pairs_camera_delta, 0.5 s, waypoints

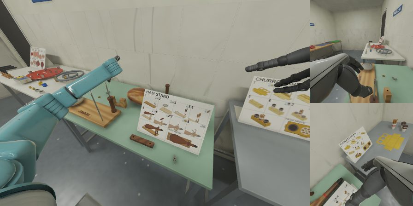R 304 -69 288, -28 11 95, 90 36 23, 96, tips 15 -12 123, 21 106 124, 4 106 125. L -322 -141 652, -15 20 97, 99 7 14, 56, tips 15 -11 125, 21 -82 125, 4 -82 125. Base. Head 26 37. Camera 616, 0 -80 -60

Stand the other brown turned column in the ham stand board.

R: position x=-1 y=-1 z=+1 rotation rx=+0.0 ry=+0.0 rz=+0.0 | L: position x=+0 y=+0 z=+2 rotation rx=+0.0 ry=+0.0 rz=+0.0 grip=+1 thumb thumb_x=+0 thumb_y=+0 thumb_z=+0 index index_x=+0 index_y=+0 index_z=+0 middle middle_x=+0 middle_y=+0 middle_z=+0 | base forward=+18 left=+76 turn_left=-9.2 | head pan=-0.1 tilt=+0.0
